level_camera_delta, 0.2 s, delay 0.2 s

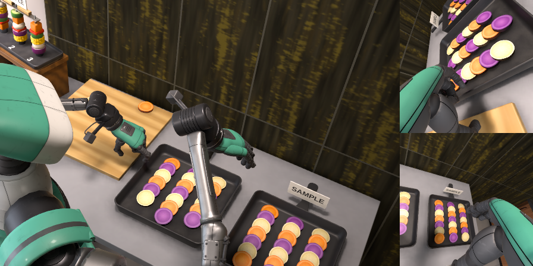R 139 882 830, 0 100 0, 85 0 53, 96, tips 15 -12 123, 21 106 124, 4 106 125, -13 107 122, -28 104 102. L -81 1214 1153, 6 99 14, -96 2 27, 41, tips 15 -8 118, 15 -85 119, 6 -44 74, -10 -40 66, -21 -39 59. Base. Camera 1278, 7 68 73, 99 -10 0

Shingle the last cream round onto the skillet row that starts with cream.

R500500500 L451500589495495503501t500500500i500500500m500500500r500500499l500500500 B500500500
